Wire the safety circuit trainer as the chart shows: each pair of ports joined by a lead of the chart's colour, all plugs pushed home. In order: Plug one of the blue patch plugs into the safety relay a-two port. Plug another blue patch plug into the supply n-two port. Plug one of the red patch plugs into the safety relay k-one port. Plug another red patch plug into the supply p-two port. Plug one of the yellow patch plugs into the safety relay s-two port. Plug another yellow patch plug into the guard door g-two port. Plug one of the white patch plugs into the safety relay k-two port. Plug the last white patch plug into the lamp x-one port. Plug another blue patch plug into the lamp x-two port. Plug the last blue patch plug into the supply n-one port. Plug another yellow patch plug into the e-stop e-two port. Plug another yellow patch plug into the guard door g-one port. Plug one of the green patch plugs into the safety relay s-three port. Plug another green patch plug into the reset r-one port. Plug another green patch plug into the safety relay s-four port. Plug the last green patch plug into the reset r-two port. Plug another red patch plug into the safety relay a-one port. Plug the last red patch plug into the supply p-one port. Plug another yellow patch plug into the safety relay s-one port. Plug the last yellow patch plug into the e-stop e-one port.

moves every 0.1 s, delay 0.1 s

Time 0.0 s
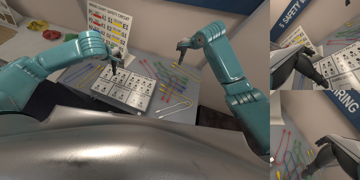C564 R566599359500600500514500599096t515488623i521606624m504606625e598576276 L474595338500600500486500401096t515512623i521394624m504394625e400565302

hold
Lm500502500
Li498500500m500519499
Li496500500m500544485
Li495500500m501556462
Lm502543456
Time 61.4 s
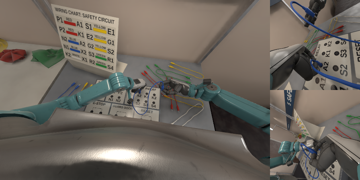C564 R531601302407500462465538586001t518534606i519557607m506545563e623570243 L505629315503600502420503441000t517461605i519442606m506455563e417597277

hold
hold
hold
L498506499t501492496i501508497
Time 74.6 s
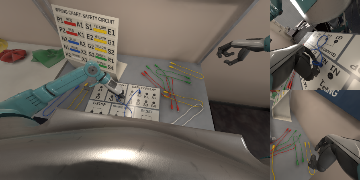C564 R609585336484598494462500592009t518530606i518565607m506544574e631542247 L473629306503600500409503540000t517461605i520443607m507455563e394583278

L498512499
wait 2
L498506499t502488495i500512495m500501501
L498500499t502496498i500505498m500501505
L498497499t501505501i499497501m500501506
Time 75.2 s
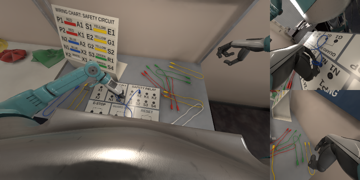C564 R609585336484598494462500592009t518530606i518565607m506544574e631542247 L473629306503600500409503540000t517461605i520443606m507455563e394583278

L499494500t501509502i498493501m500502508
L499486500t500511503i498492501m500501507
L501478500t500509502
L508471501500496501500t501506500i500498500
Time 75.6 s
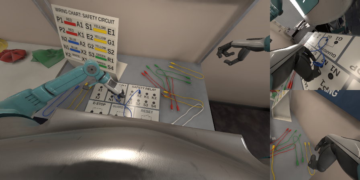C564 R609585336484598493462500592009t518530606i518565607m506544574e631542247 L473626306503600500409503540006t517468607i518437608m507457572e393582278

L516466502500492501500
R500500500 L525466507500488500500t501499499i500501500
L532468514500485500500t500497500
L536476522499483500500
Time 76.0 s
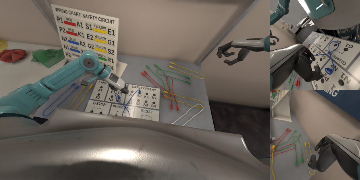C564 R609585336484598493462500592009t518530606i518565607m506544574e631542247 L479613307502600500405502530013t518474607i518435608m507457574e396581284

L538486528500482500500
L537498533500482500500
L535506536500483500500
L532514537500483500500
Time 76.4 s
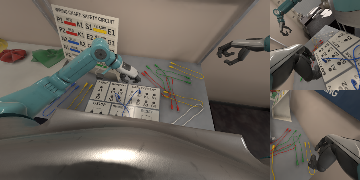C564 R609585336484598493462500592009t518530606i518565607m506544574e631542247 L495606318501600500400501505010t518471607i518436608m507457574e410583293

L529518539501482500500
L526523538501482500500
L523525538501483500500
L521528538501483500500
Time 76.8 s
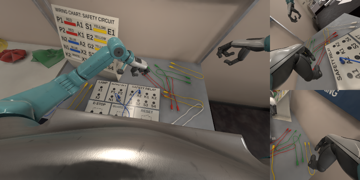C564 R609585336484598493462500592009t518530606i518565607m506544574e631542247 L507613334501600499402501479010t518471607i518436608m507457574e424585297

L518531539501482501500
L514533538501482501500
L510534538501482500500
L502535537501482500500
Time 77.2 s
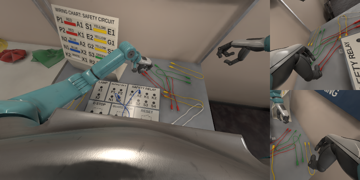C564 R609585336484598493462500592009t518530606i518565607m506544574e631542247 L515625351500600499411499455010t518471607i518436608m507457574e437585299

L494535534501483501500
L488527524502487501500
L485516514502491500500
L488508506
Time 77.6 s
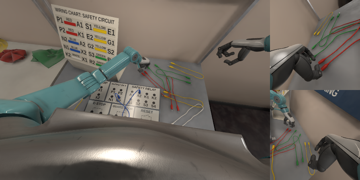C564 R609585336484598493462500592009t518530606i518565607m506544574e631542246 L514638364499600499423499436010t518471607i518436608m507457574e445585299

L494504502500498500500
hold
hold
hold
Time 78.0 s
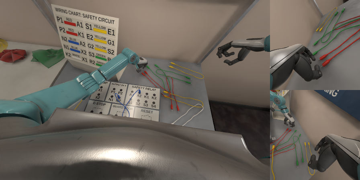C564 R609585336484598493462500592009t518530606i518565607m506544574e631542246 L511640366500600500426499432010t518471607i518436608m507457574e444585299

L499500499t499503500i499496500
L499499498500500501500t499509501i499491500
L499498496499500502500t497512501i498486500
L499497495498500502500t497515507i498484508
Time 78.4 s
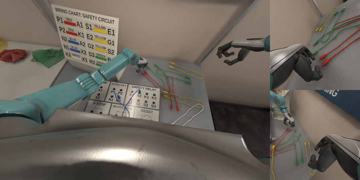C564 R609585336484598493462500592009t518530606i518565607m506544574e631542246 L511640365499600500426499432014t517474607i517432608m507457574e444586298

L498496495498500502500t498515513i499483517
L498496495498500502500t500515515i500490515
L499496495498501502500t502509510
L499497495498501502500i500498502
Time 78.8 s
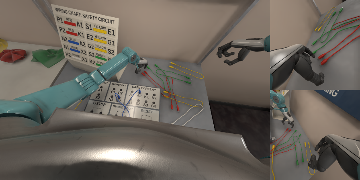C564 R609585336484598493462500592009t518530606i518565607m506544574e631542246 L510638363496600497426495432046t515494622i515411624m507457574e443586299

L499497495498500502500t501500501
L499497495498500502500t501501500
L499497495498500502500t500502500
L498498495498500502500t499501500
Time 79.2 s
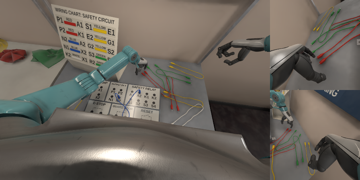C564 R609585336484598493462500592009t518530606i518565607m506544574e631542247 L510637361493600494426490433048t517496624i515409625m507457574e443585299

L498498494498500502500
L499499494498500502500
L499501496498500502500t499500500
L500503498
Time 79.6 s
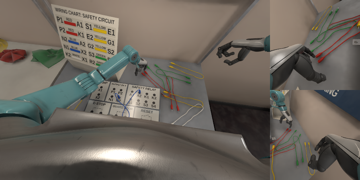C564 R609585336484598493462500592009t518530606i518565607m506544574e631542247 L509636358490599491427486433049t516497624i515409625m507457574e442585299

L500505499
L500508500
L500513500
L500517500
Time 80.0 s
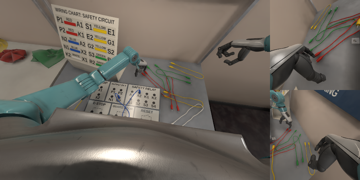C564 R609585336484598493462500592009t518530606i518565607m506544574e631542247 L509639358489599490427485433049t515497624i515409625m507457574e443586299

L500514500
L500507500
L500503500
L500502500
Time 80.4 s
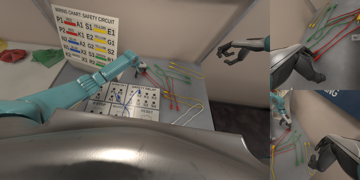C564 R609585336484598493462500592009t518530606i518565607m506544574e631542247 L509644358489599490427485433049t515497624i515409625m507457574e444586298

hold
L502501501
L505500503
L508500505
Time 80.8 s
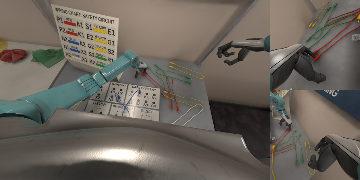C564 R609585336484598493462500592009t518530606i518565607m506544574e631542247 L510644358489599490427485433049t515497624i515410625m507457574e445586298

L509500506
L508500506
L506500504
L503500502
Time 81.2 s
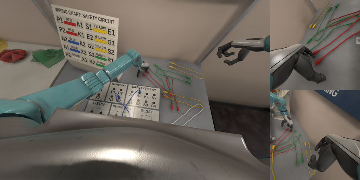C564 R609585336484598493462500592009t518530606i518565607m506544574e631542247 L513644360489599490427485434049t515497624i515409625m507457574e449584299

hold
hold
L499494499t500499499i500503496
L498489499t500495494i500509487
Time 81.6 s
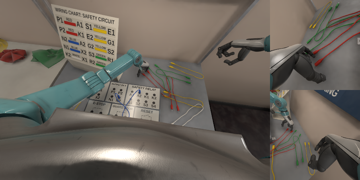C564 R609585336484598493462500592009t518530606i518565607m506544574e631542247 L513644361489599490427485433049t515497624i515409625m507457574e450584300

L498489499t501489486i501512483
L499491500t500489484i501510487
L499490501t500490488i501510494
L499489503501500499500t501489494i501510499
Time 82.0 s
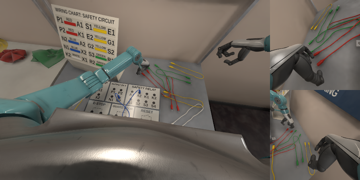C564 R609585336484598493462500592009t518530606i518565607m506544574e631542247 L513640360489599490427486433030t516485610i516423609m507457574e448584300

L499492505502500497500t501490498i501511500
L498498506503500496500t502489499i501506500
L498502506504500496500t500497500i500501499
L498505505504500496500t500500498i501505497m500500499
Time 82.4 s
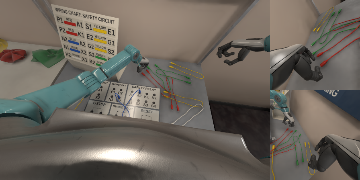C564 R609585336484598493462500592009t518530606i518565607m506544574e631542246 L512637363493600494426491433013t517473607i517434608m507457574e446584300

L498506505503500496500t499504500i500502500m500500501
L498506504503500496500t500498500
L499505503503500497500
L500504502502500498500t501496500
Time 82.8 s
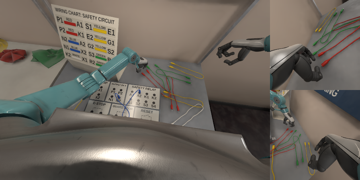C564 R609585336484598493462500592009t518530606i518565607m506544574e631542246 L512639365499600499426498433013t517474607i518436608m507457574e444586299

L500502501t501497498i501504498m500500499
Lt501494497i502508496m500500497
L500500500t500499500i500499500m500499500
hold
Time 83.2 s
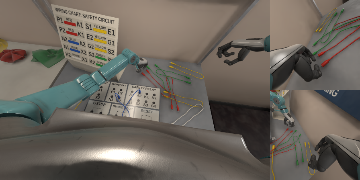C564 R609585336484598493462500592009t518530606i518565607m506544574e631542246 L512640365500600500426500433005t518468605i519441605m507457573e444586298

hold
L503508497
L506517495
L506521495
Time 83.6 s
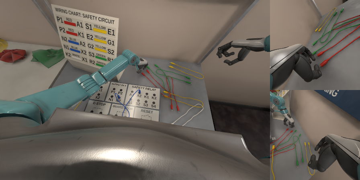C564 R609585336484598493462500592009t518530606i518565607m506544574e631542246 L513643364500600500426500433009t517470606i518436608m507456574e444586298

L504519497
L501515498
L501510499
L500505500
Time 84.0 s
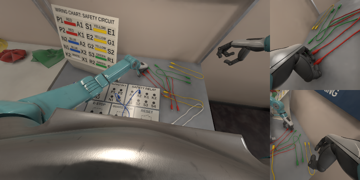C564 R609585336484598493462500592009t518530606i518565607m506544574e631542246 L514650363500600500426500433009t517470606i518436608m507456574e448587296

L500502500
hold
hold
hold
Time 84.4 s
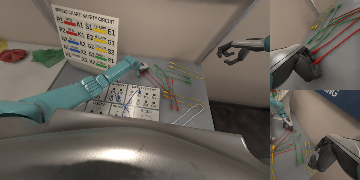C564 R609585336484598493462500592009t518530606i518565607m506544574e631542247 L514651363500600500426500433009t517470606i518436608m507456574e448588296

hold
R492500499500500501500t500499500i500501500 Lt500496500i500505500
R483499498500500502500e501496498 L500501500
R478499497501499503500 Lt500496500
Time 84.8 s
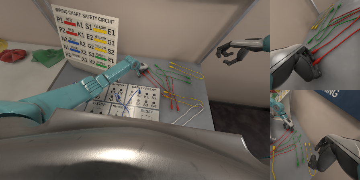C564 R607585336483598493462499592010t518529606i518565608m506544574e631542246 L514651363500600500426500433007t517468606i518438608m507456574e448588296

R475500497501499504500 L500501500i500504500
R471502496500499504500 Lt500499500i500504500
R469502496500499504500 Lt500501499i500502499
R467502496501499504500 L499496498t501498498i501503498m500500497
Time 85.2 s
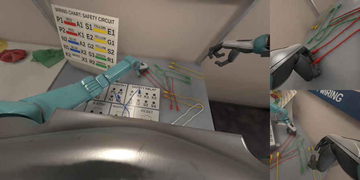C564 R595585334478597494461497592011t518529606i518566608m506544574e632541246 L514651363500600500426500433003t517466606i518441608m507456574e448587296

R467503495501499505500 L499490495t501495497i501505497
R467503495500499505500 L499481490497497500500m500500497
R467503496500499505500 L499475483493494500500t501494498i501506498m500500497
R467503496501499505500 L498471476489491499500m500500497
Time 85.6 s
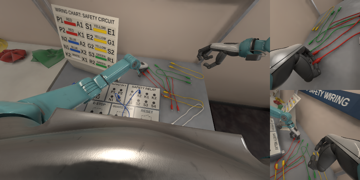C564 R581586332472596494460494591011t518529606i518566608m506544574e631543246 L514645360500600497428498431002t518466605i519442607m507456571e446589295

R468504495501498505500 L498469472486490498500t501494498m500500497
R467504495501498505500 L497470472484490496500t500493497i501506497m500500497
R467504496500499505500 L497473474484490493500m500500497e490504497
R468504496500499504500e497504509 L498476476485490492500e485501500
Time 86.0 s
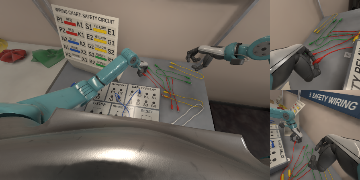C564 R567588330465594495458489590011t518529606i518566608m506544574e630545249 L513632348507597478438487423001t518466606i519443607m507456567e441591293

R467504496500499504500e496504510 L498479477485490491500t501493497m500500497e481498502
R467503496501498505500 L498480479485491490500e484500498
R467505495501498505500 L498482480486491489500e489505492
R468505495501499504500 L499483481487490489500m500499498e489507490
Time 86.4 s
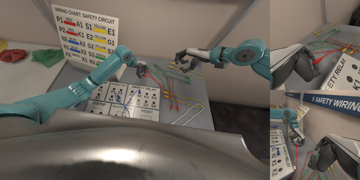C564 R552589329459591494457486589011t518529606i518566608m506544574e628547253 L513623337524589461447478418001t518465606i519443607m507456564e434591292

R468505495500499504500 L499484482487490489500e487506490
R468505496500498505500 L498485483487491488500
R467505496500498505500 L498486484488491488500
R467506496501499505500 L498487484489490488500
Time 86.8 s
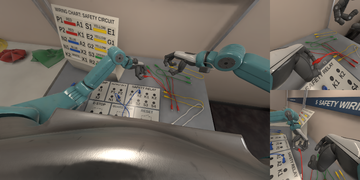C564 R538591326453588494456483588011t518529606i518566608m506544574e625552258 L513615329545574450455471416002t518465606i519443607m507455563e429594287

R469506495501499504500 L499487484489490487500
R473506496500498504500 L499488484489490487500
R477506497500499503500 L499488486490491487500
R482505498500499503500 L499491490492493490500
